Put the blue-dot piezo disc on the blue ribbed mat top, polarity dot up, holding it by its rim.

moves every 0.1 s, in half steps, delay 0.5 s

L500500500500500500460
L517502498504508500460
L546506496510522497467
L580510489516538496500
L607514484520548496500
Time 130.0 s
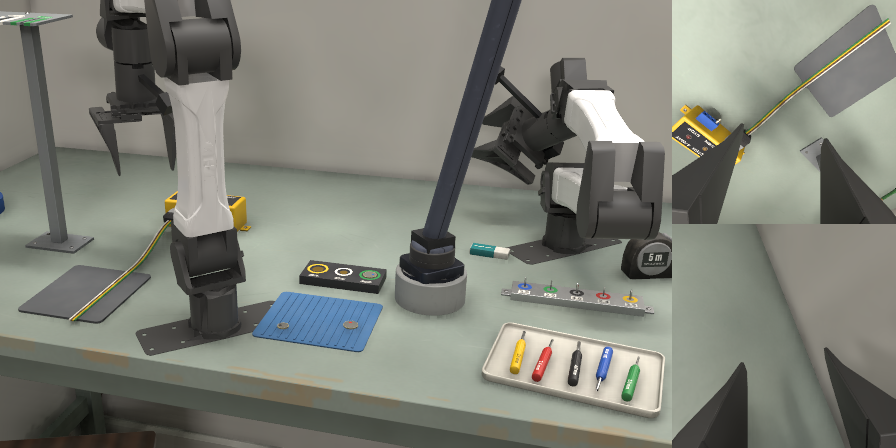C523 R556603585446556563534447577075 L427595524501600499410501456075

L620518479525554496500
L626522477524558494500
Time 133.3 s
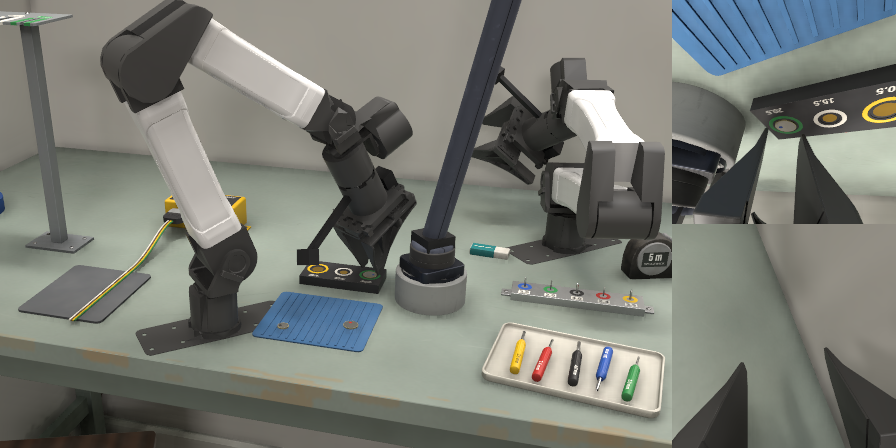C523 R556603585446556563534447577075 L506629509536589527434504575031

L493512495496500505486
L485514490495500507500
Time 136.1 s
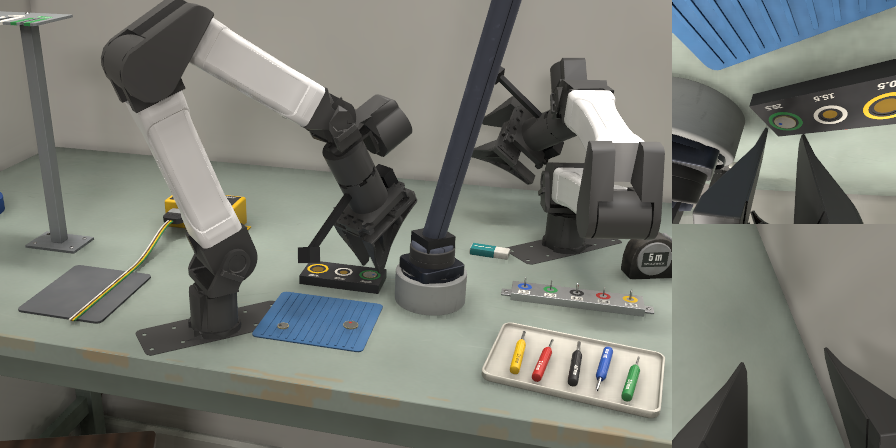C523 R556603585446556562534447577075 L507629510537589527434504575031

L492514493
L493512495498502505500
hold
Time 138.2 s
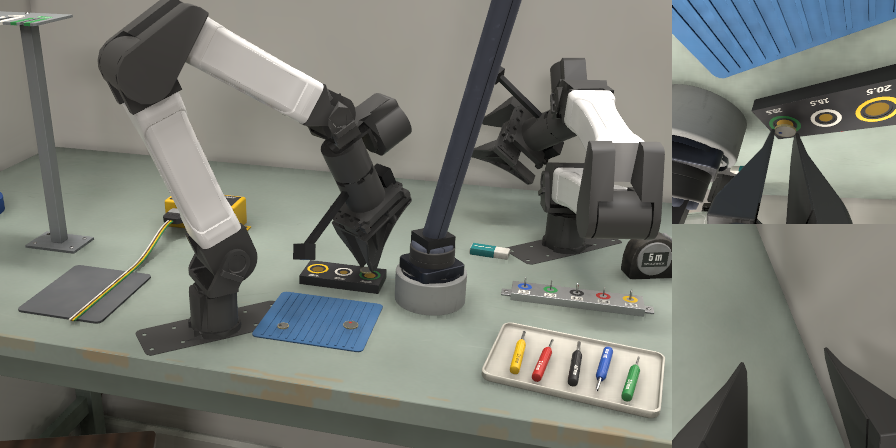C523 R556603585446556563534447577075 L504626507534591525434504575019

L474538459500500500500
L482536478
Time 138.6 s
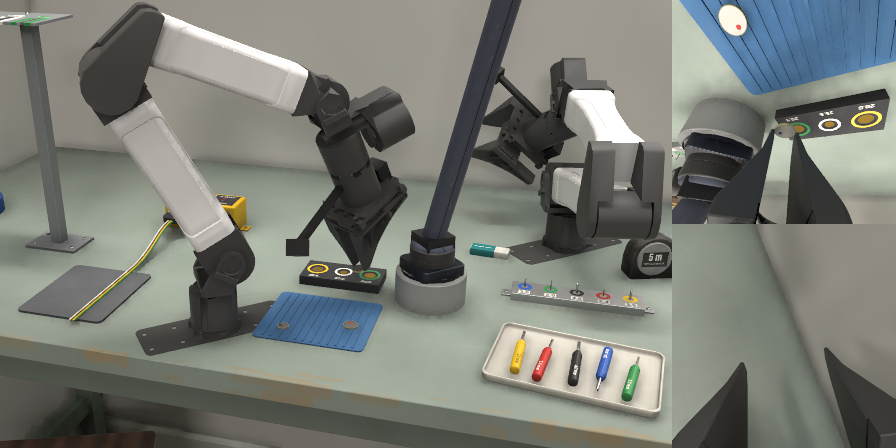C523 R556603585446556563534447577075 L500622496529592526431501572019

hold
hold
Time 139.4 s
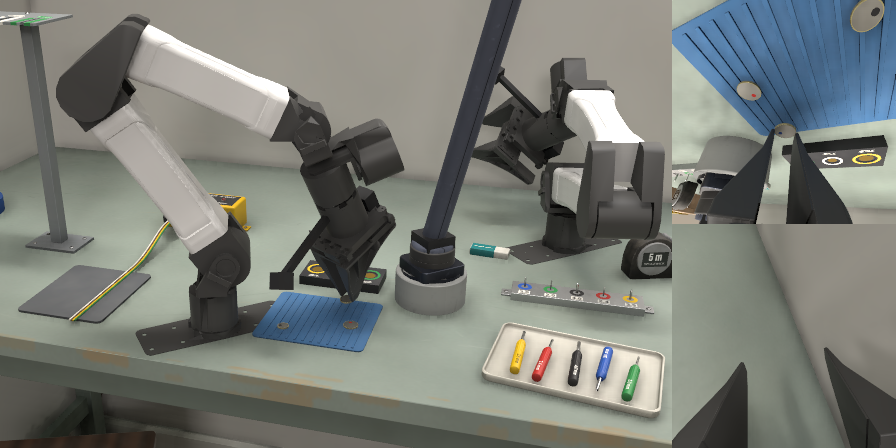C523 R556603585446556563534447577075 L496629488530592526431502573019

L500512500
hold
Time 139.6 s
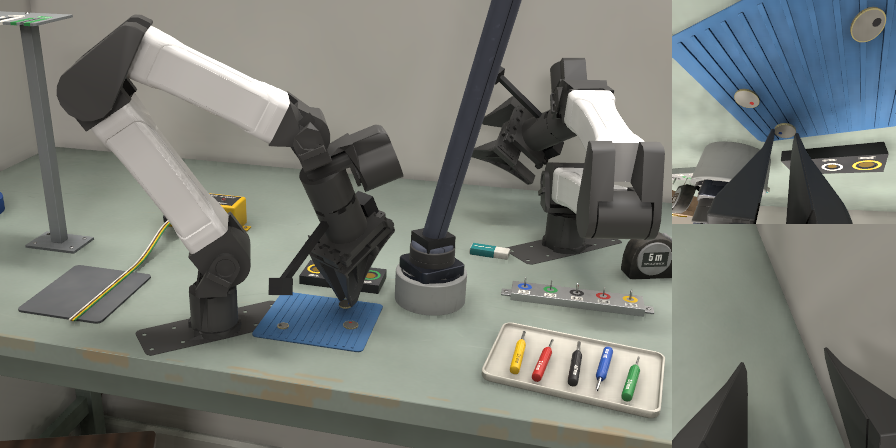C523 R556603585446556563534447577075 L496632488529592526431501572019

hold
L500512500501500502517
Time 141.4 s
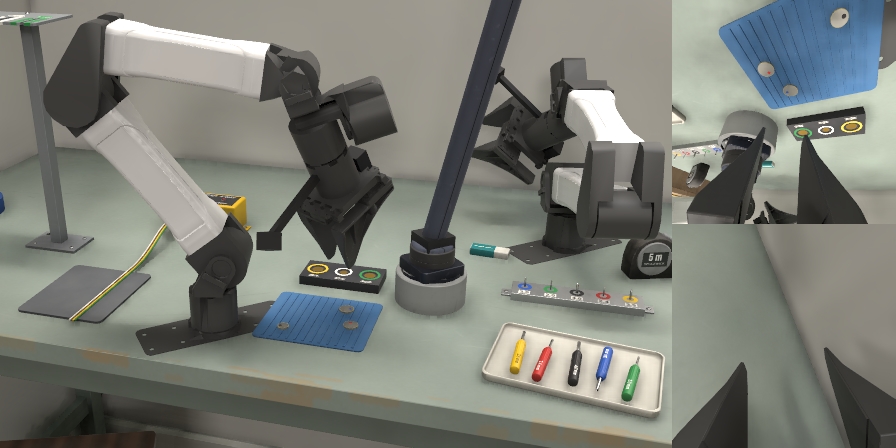C523 R556603585446556562534447578075 L492610483529592527431501573036

hold
hold
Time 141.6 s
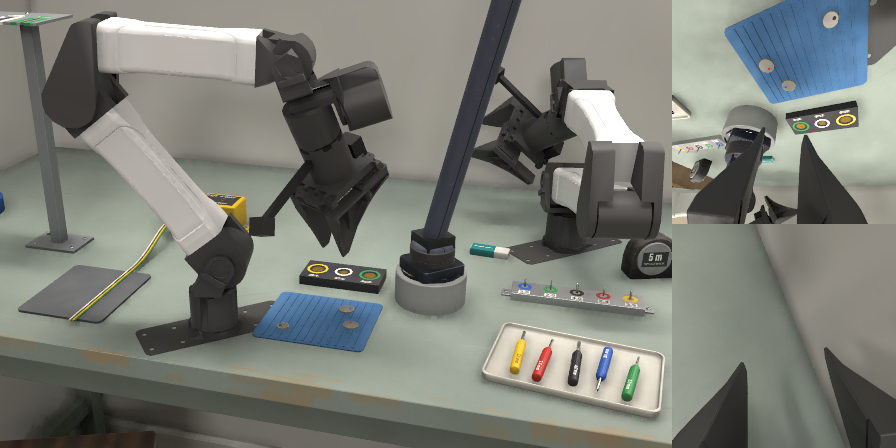C523 R556603585446556562534447577075 L491608483529592526431501572036

hold
hold
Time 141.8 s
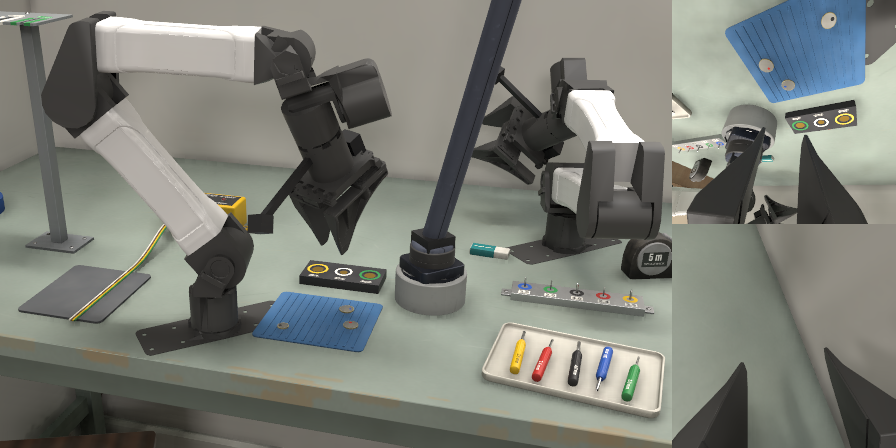C523 R556603585446556562534447577075 L491608483529592526431501572036

hold
hold
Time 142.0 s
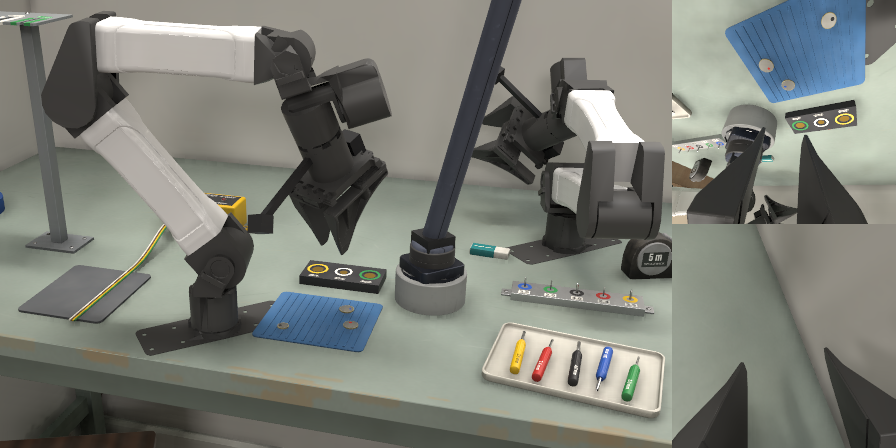C523 R556603585446556562534447577075 L491608483529592526431501572036

hold
hold
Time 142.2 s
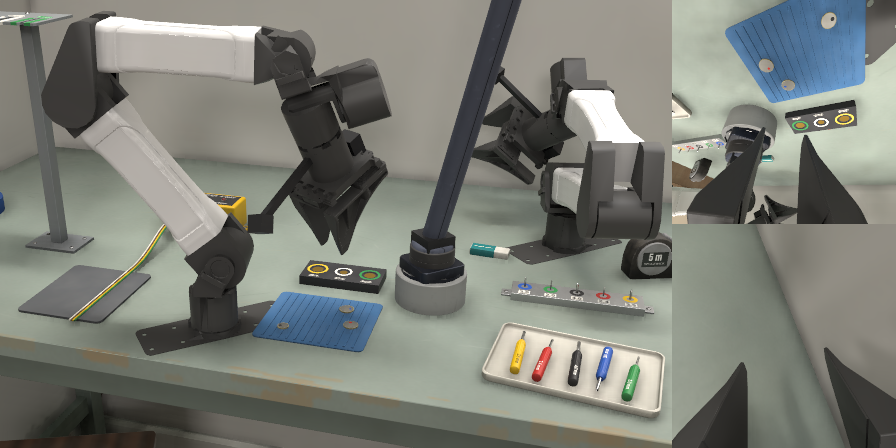C523 R556603585446556562534447577075 L491608483529592526431501572036

hold
hold
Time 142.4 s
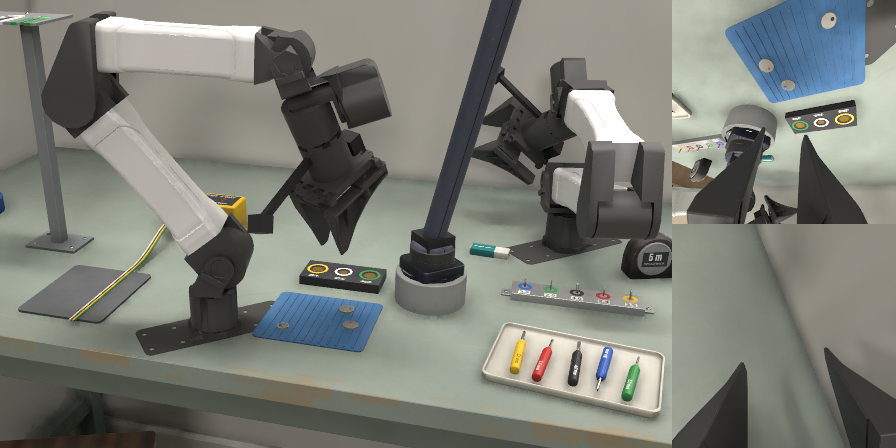C523 R556603585446556562534447577075 L491608483529592526431501572036

done
